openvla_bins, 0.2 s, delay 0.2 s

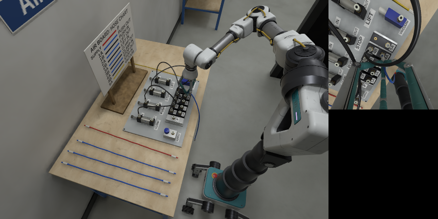R 139 -104 1139, 0 56 83, 94 27 -19, 4, tips 0 -7 200, 6 4 200, -9 5 201. Base. Camera 1841, -1 -56 -83

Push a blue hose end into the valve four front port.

125 124 130 128 128 128 0 128 129 128 127 128 128 129 127 127 128 128 128
